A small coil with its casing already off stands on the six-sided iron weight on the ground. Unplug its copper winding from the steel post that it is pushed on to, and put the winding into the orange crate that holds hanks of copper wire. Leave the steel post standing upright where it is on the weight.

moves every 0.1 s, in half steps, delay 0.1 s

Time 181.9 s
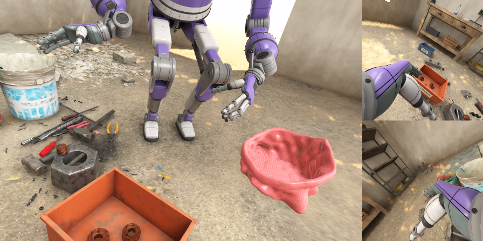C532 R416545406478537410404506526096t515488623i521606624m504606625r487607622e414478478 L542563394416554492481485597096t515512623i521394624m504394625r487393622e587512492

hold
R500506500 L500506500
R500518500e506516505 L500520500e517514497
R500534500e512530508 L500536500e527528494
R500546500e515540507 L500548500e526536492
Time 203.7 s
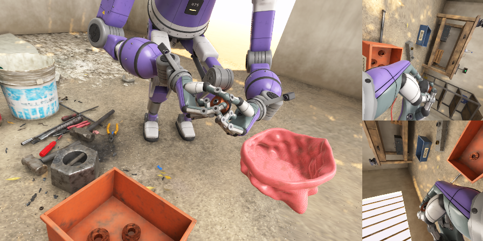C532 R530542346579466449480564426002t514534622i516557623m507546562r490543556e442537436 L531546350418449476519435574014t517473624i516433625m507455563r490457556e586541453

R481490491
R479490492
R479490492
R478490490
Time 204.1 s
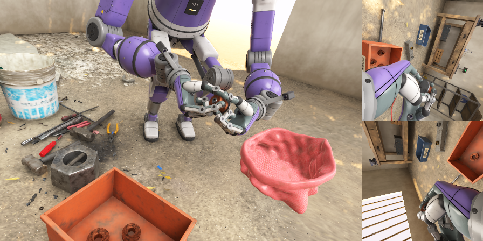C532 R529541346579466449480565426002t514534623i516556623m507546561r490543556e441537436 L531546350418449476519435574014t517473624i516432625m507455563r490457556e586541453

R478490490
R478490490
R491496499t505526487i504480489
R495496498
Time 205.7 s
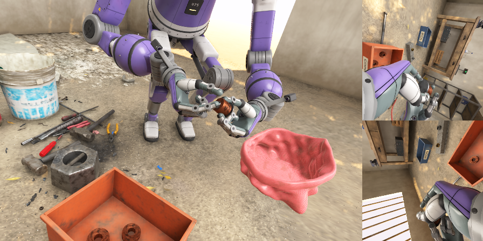C532 R525540346579467448479564426005t515533624i516561625m507544574r490540566e438535436 L533547350418449475518435574014t516472623i516433625m507455563r490457556e586541454

R504506505t500493500i499507500
R503504503t500499500i500501500
R505504502t500494500i500507500
R507506501t500499500i500501500
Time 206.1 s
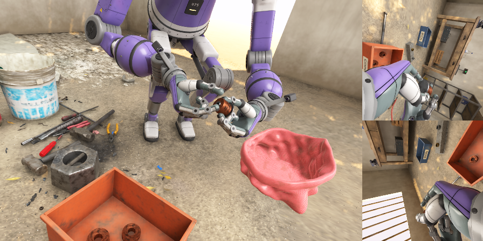C532 R526542347579467448479564426012t515528624i515565625m507544574r490540566e439536438 L533547350418449475518435574014t516472623i516433625m507455563r490457556e586541454

R507506501t500493500i500507500
R508506503t501499500i500501500
R510506504t501494500i500506500
R512506503t500493500i500506500
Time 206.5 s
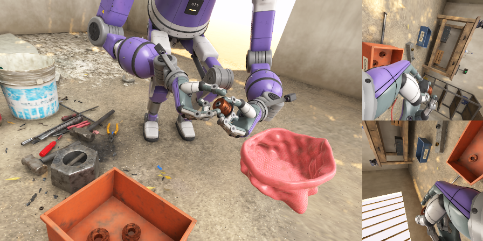C532 R528543347579467448479564426018t515524624i515570625m507544574r490540566e441537439 L533547350418449475518435574014t516472623i516433625m507455563r490457556e586541454

R514508503
R514510503t500499500i500501500
R510508502t500501500i500499500
R508504503
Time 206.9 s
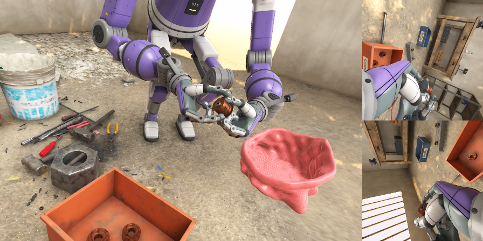C532 R531545348579466448479564426026t515518624i515575625m507544574r490540566e444538439 L533547350418449475518435574014t516472623i516433625m507455563r490457556e586541454

Lt504468487
hold
Rt500501500
Rt500502500i500499500
R502500499t500510499i501491499m500500499r500500499
Rt499503500i500498500m499500500r499500500
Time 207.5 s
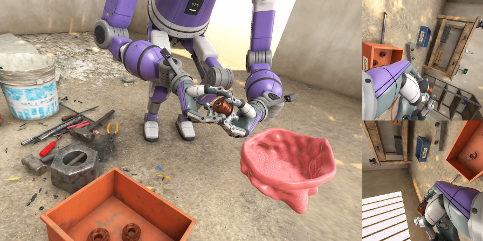C532 R531545348579467448479564426025t516519624i515574625m507544574r490540566e445538440 L533548350418449475518435574014t516472623i516433625m507455563r490457556e586541454

Rt500508499i501493499r500500499
Rt499500500i499502500m500500501r500500501
hold
Rt499501500i499500501
Rt500511498i501490499m500500499r500500498
Rt501523494i503479494m500500497r500500497
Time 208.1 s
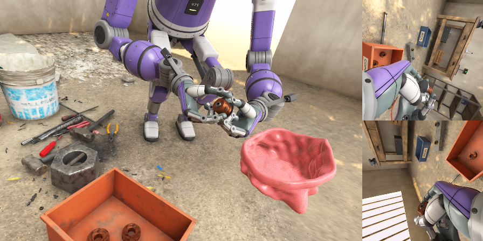C532 R531545348579467448479564426022t516521625i515572625m507544574r490540566e445538440 L533548350418449475518435574014t516472623i516432625m507455563r490457556e586541454

Rt502532489i504470489r500500497
Rt501525492i503479492m500500497r500500497
Rt499516495i502484495m500500497r500500497
R501502502t499522492i503478491m500500497
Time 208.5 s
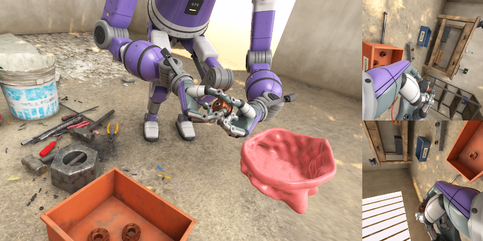C532 R531545348579466448479564426006t519532622i517561623m507544569r490540562e445538439 L533548351418449475518435574013t515472623i516432625m507455563r490457556e586541454

R502500499m500500497r500500497 Lt506469487
Rt500526489i505476489m500500497
R503500501t500526489m500500497r500501497
R504500498t500530487i505473487m500500497r500501497
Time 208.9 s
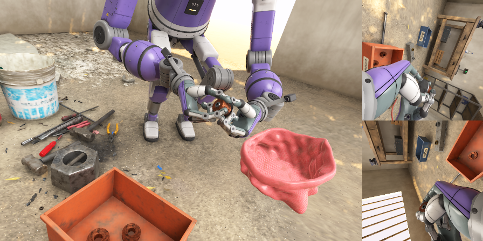C532 R532544347579467448479564426004t518533622i516559623m507545565r490540559e445538439 L533548351417449475518435574014t516472623i516433625m507455563r490457556e586541454

R504500498m500500498
R502500499r500501498
R502500499i504477489
Rr500502499
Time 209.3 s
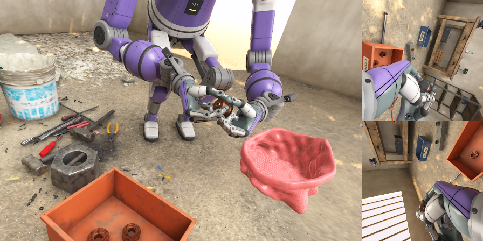C532 R532544347579466449479564426001t519535622i518555622m507546561r490542556e445538438 L533548351418449475518435574014t517472623i516432625m507455563r490457556e586541454

R501500502
hold
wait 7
L502500499t502471489i505531487m500500499
L504502500t501477492i504526490
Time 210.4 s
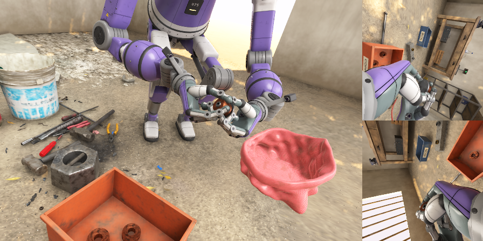C532 R532544347579467449479564426001t518534622i517556622m507546561r490543556e445538437 L533548351418449475518435574014t518472623i515433625m507455563r490457556e586541454

R500500500 L507504501t501481494i504523492
L510506502t500483495i503520494
L513508501t500485496i502518495
L514508503t500486496i502516495
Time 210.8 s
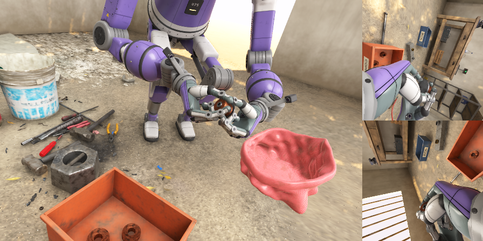C532 R533544347579466449479564426002t517534622i517556622m507546561r490543556e446539438 L534548351418449475518435574015t517473624i515433625m507455562r490457556e586541454

Rt502530487 L514510503t500487497i502515496
L516510502
L514510503t500488497i502514496
hold
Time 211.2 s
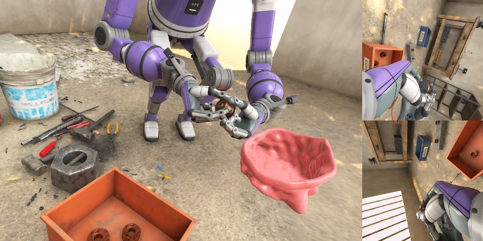C532 R534544347579466449479564426002t517534622i516556623m507546561r490543556e446539438 L535548351418449476519435574016t517474624i515432625m507455562r490457556e586541454

Lt500488497i502513496
hold
Li502513497
L514510503t499489497
L517512504
L519514505
R491496495 L521516504
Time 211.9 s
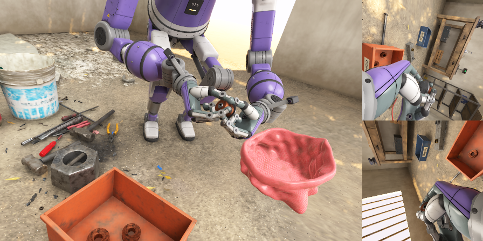C532 R534544347579466449479564426002t517534623i516556623m507546561r490543556e446539438 L536549351418448476519435574017t516474624i514431626m507455562r490457556e587541454

hold
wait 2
Lt501477494i504523493m500500501
L512510502t502466488i506534486
L509508501t503464486i507536484
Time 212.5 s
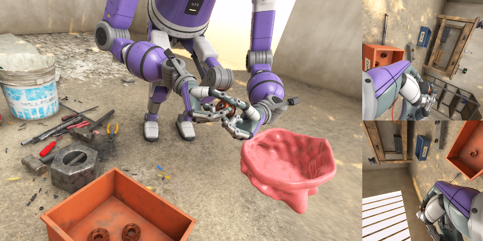C532 R534545348579466449480564426002t517534623i516556623m507546561r490543556e447539438 L537549351418448476519435574019t516476624i515430626m507455562r490457556e587541454

L506506500t503464485i506537483
L503504501t503464485i506536484
Rt504530486 L500502500
L500502500
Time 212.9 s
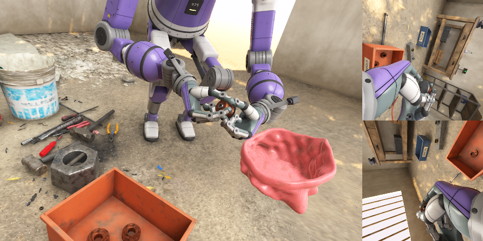C532 R534544347579466449479564426002t516534623i516556623m507546561r490543556e446539438 L536549351418449476519435574015t516473624i515432625m507455563r490457556e586541454

L500502500
L500502500
hold
hold
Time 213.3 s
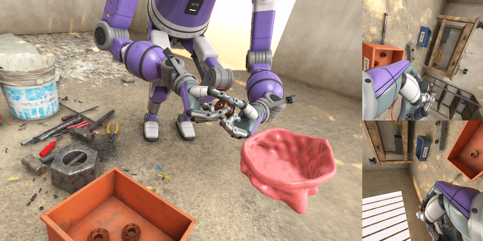C532 R533544347579466449479564426002t517534623i516556623m507546561r490543556e446539438 L535548351418449475518435574014t517473624i515433625m507455563r490457556e586541454

L500500500
Lt501467486
Ri504478489
hold
Lt501471489i505531488
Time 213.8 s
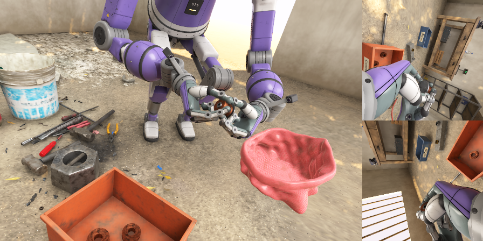C532 R533544347579466449479564426002t517534623i517556623m507546561r490543556e446539438 L534548350418449475518435574014t516472624i515433625m507455563r490457556e586541454

Lt500488497i502514497
Lt500501500i499500500
Lt500501500i499499500
Lt500501500i500499500
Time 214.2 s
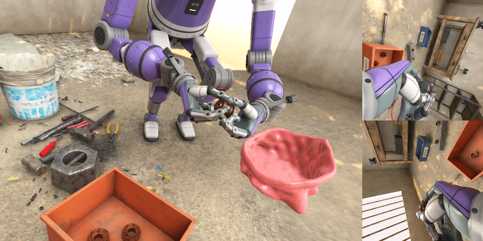C532 R533544347579466449479564426001t518535622i518555623m507546561r490543556e446539438 L534548350418449475518435574016t517474624i515431626m507455563r490457556e586541454

Lt500501500i501499500
Lt500502500i501499500
Li500499499
hold
L503502501
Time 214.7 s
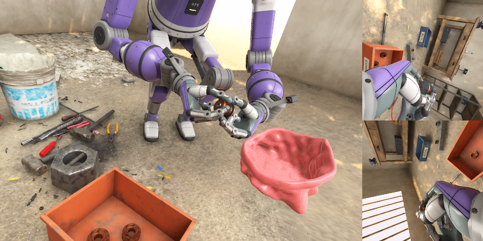C532 R533544347579466448479564426001t518535622i518555623m507546561r490543556e445539438 L535548351418449475518435574021t517477624i515428626m507455563r490457556e586541454

L503504503t498500500i500499500m500502509r500503508
Lm500502511r500503510
Lt499495500i501504500m500501509r500502508
Lt500491499i501509499m500500501r500500501
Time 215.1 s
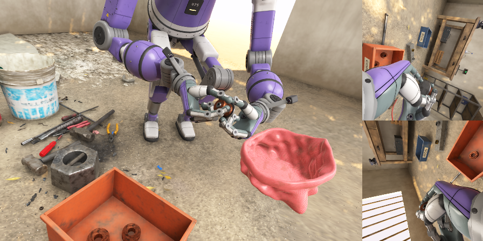C532 R533544347579467448479564426001t518535622i518555623m507546561r490543556e445539437 L535549351418449475518435574022t515478624i515426625m507457572r490460564e586541454

Lt501489498i501511498m500500497r500500497
hold
Lt501488497i501511498m500500497r500500497
Lm500500497r500500497
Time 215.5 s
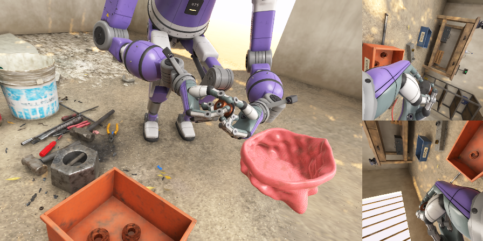C532 R533544347579466448479564426001t518535622i518555623m507546561r490543556e446539438 L535549351418449475518435574018t516476624i515429625m507457571r490460562e586541454

Rt503530485 Lt501489498m500500497
Lm500500497r500499497
hold
Lm500500497r500499498
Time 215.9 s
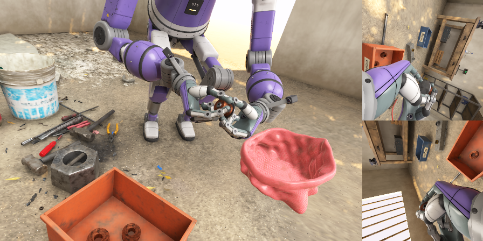C532 R533544347579466448479564426001t519535622i518556623m507546561r490543556e446539438 L535549351418449475518435574018t516475624i515429625m507457567r490459559e586541454

hold
Rt502528487i502480490 Lt502489497m500499498r500499498
R499500503t502526488i502481491
R499502503t501521492i501484493m500499501
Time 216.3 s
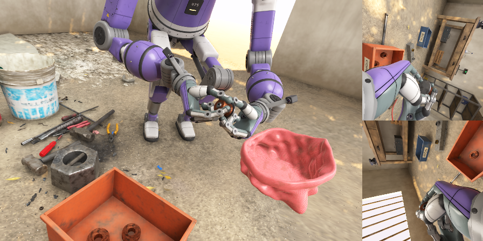C532 R533544347579466448479564426001t519535622i518556623m507546561r490543556e446539438 L535549351418449475518435574018t516475624i515429625m507457564r490458557e586541454

R499502503t500509497i499493497m500500501 Lt501489498m500499499r500499499
R497504503t500499500i500499500
R498504505i502500500m500500501
R498504505t500501500i501498500 L504500498
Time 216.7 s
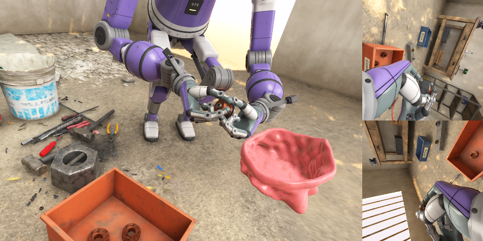C532 R533545347579466448479564426004t519533623i517558624m507547561r490543556e446539439 L535549351418449475518435574017t516475624i515431625m507455563r490457555e586541454

R500504504t500501499i500499499
R502506504t500497500i500502500m500499501r500499501e493498494
R502504504t500494500i500505500m500499501e486496482
Ri500506500e480496474 Lt502490498i501510498
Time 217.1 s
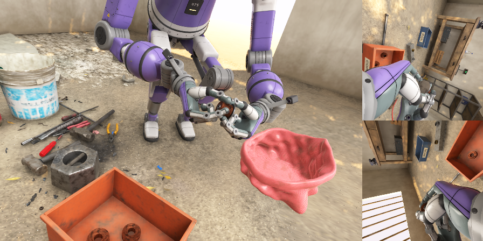C532 R533545348579466448479564426004t519533622i518558623m507546562r490543556e446538439 L535549351418449475518435574015t516473624i515431625m507455563r490457555e586541454

Rt500498500e478494468
R503502501t498497501i499505501m500499505r500499504
R503504503t497496502i498505502m500498507r500498506
Rt496496502i498505502m500498507r500498506
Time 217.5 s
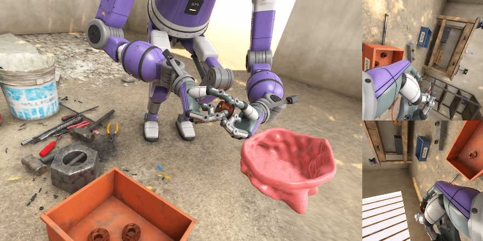C532 R533546348579466448479564426012t519528623i518564624m507545564r490542557e442537433 L535549351418449475518435574015t517473624i515431625m507455563r490457555e586541454

R503502501t495496501m499500505r500499505
Rt495496500i499502500m499501506r500500504
Rt494496500m499501506
Rt494498500i499499500m500500506
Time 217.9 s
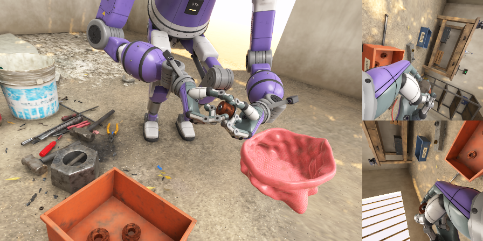C532 R533546348579467448479564426017t518524624i516570625m506544571r490540565e442538434 L536549351418449475518435574015t517473624i515431625m507455563r490457555e586541454

Rm500500506
Rt495500500i500499500m500500504
R504498498t497501500i500498500m500500501
Rt498509498i501490498m500500497r500500499
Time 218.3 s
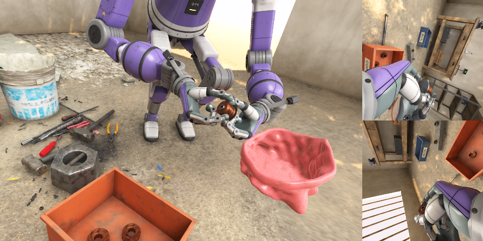C532 R533546348579467448479564426017t517524624i515569626m506543576r490541566e442538434 L536549351418449475518435574015t517473624i515431625m507455563r490457555e586541454

R506496498t500519495i503481495r500500497
R506496498t501526491i504475491m500500497
R506496498t501529489i505472488m500500497r500500497
R503496497t501530487i504470486m500500497r500500497 Lt499491498
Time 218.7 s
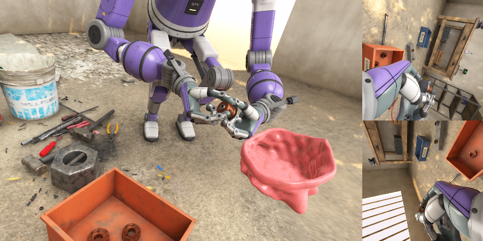C532 R533545348579467448479564426006t518532623i517562624m506544571r490541563e443538433 L536549351418449475518435574015t518472624i515431625m507455563r490457555e586541454

Rt501530487i505471486m500500497
R504498498t501531486i506472486m500500497r500500497
Rm500501498r500501497
Rm500500498 Lt499492498i501508498
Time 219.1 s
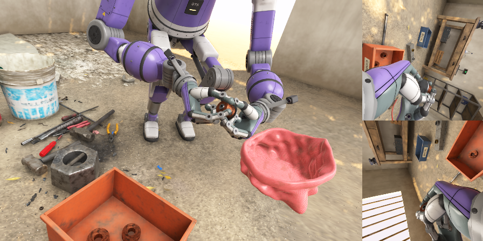C532 R534545347579467448479564426003t518534623i516558623m506545565r490541560e443538432 L535549351418449475518435574015t518473624i515431625m507455563r490457555e586541454

Lt499491498i501509498
Ri505474487m500499499r500501498
R500500500
hold
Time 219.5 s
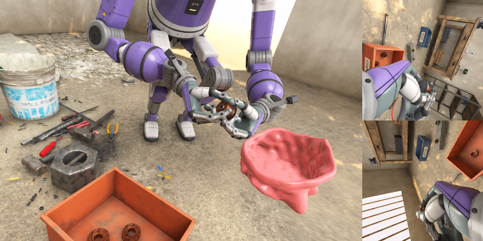C532 R534545347579466449479564426002t518535622i517557623m506546563r490542557e443538432 L535549351418449475518435574015t518473624i515431625m507455563r490457555e586541454

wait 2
Lt499494499i501506499
L500500500t500499500i500501500
Lt500501500i500499500
Lt500502500i500499500
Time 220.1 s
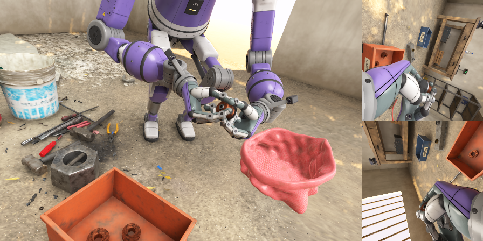C532 R534545347579466449479564426001t518535622i517557623m506546562r490542556e443538432 L535549351418449475518435574016t518473624i514431625m507455563r490457555e586541454

Lt500502500i500498500
Li500499500
Lt500504500i500497500
Ri504476488r500501499
Lt500504500m500500501r500501501
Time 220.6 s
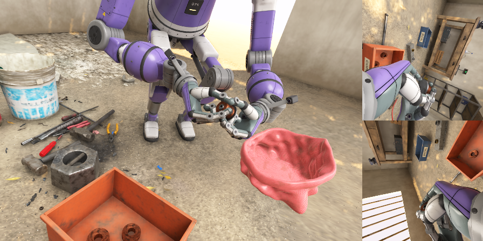C532 R534545347579467448479564426001t518535622i517556623m506546562r490542556e443538432 L535549351418449475518435574021t518477624i514427625m507455563r490457555e586541454

Lt499503500m500501505r500501505
Lt498503500i500499500m500500506r500502508
Li501499500m500500506r500502508
L502502499t498504500i500496500m500500506r500501505
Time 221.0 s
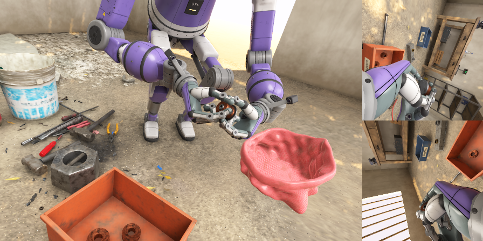C532 R534545347579467448479564426001t518535622i517556623m506546562r490543555e443538432 L535549351418449475518435574026t516481624i514426625m507455569r490459563e586541454

L504502500i501497500r500501503
L505502502t499503500i500497500m500501504
L507504501
L509506501
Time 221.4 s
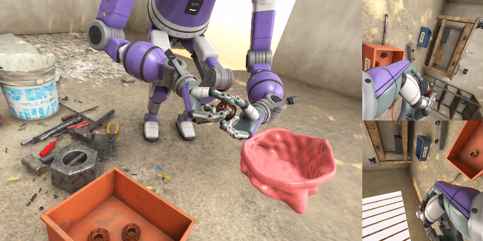C532 R534545347579467448479564426001t518535622i517556623m506546562r490543555e443538432 L536549351418449475518435574030t515484624i515422625m507456573r490460565e586541454

L511506500
L509504501
hold
hold
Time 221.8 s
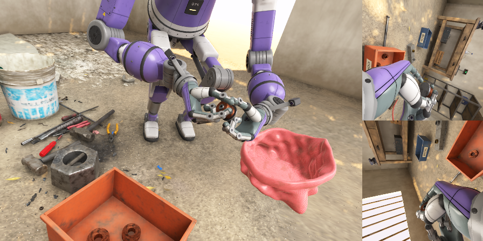C532 R534545347579467448479564426001t518535622i517556623m506546562r490543555e443538432 L538550351418449475518435574030t515484624i515422625m507457574r490460565e587541454

Lt500497500i500501500
Lt500496500i500502500
Lt501490499i501509499m500500498r500499499
Lt500499500i500502500m499500500r500500501
L500502500t500494499i500506499m500500499r500499500
Lt500487497i501512498m500500498r500500498
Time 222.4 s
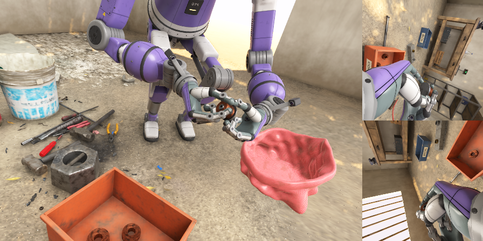C532 R534545347579467448479564426001t518535622i517556623m506546562r490543555e443538432 L538550351418449475518435574023t515479624i515426625m506457573r490460565e587541454

L500500500t501478495i502520496m500500497
Li503520496m500500497r500500497
Lt502478495i503521495m500500497r500500497
Lm500500497
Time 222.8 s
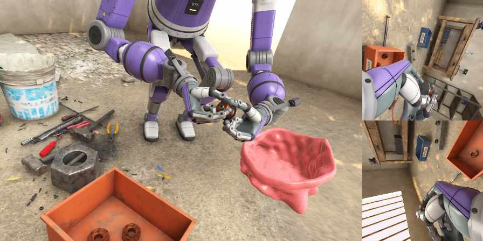C532 R534545347579467448479564426001t518535622i517556623m506546562r490543555e443538432 L538550351418449475518435574020t515477624i515428625m506457571r490460563e587541454

Lt501478494m500500497r500500497
Rt502529487i504477489 Lm500500497r500500497
hold
Rt502527488i504478490 Lm500500497r500499497
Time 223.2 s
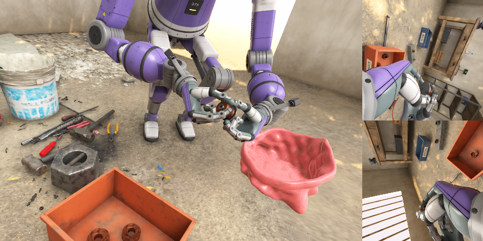C532 R534545347579466449479564426001t518535622i517556623m506546562r490543555e443538432 L538550351418449475518435574020t516477624i515428625m506456567r490459560e587541454

Rt501520492i502485494
Rt500514496i501490497
Rt500510497i501494498 Li503521494m500499498r500499499
R503502501t500508498i501496499
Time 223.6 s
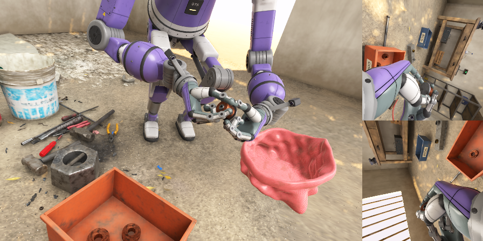C532 R534545347579466449479564426002t518535622i516558623m506546562r490543555e443538432 L538550351418449475518435574020t516477624i515428625m506456564r490458557e587541454

R505502502t500506498i500497499
R507504501t500505499i500498500
R508504503t500504499i500498499
R508504503t499503500i500498500
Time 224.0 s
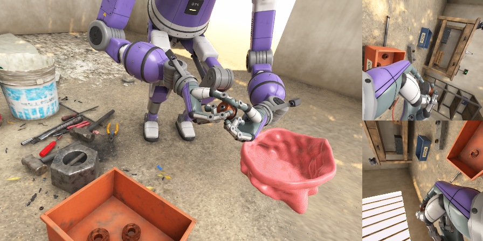C532 R535545347579466448479564426004t518534623i516560624m506546562r490543555e444538432 L538551351418449475518435574021t516477624i516428625m506455563r490458556e587541454

R506504504t499504499i500497499
Rt498504499i500497499r500500501 Lt501480494i502520494r500499500
Rt498501500i500498500m500499501
Rt498498501i500501501m500499503r500499502 Lt502481495
